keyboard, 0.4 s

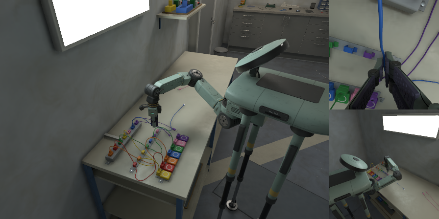R -72 877 1089, 1 100 1, 9 -1 100, 2. Base. Camera 1810, 0 57 82, 100 1 0

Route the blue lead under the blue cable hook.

> a25 f9 s51 e15 x2
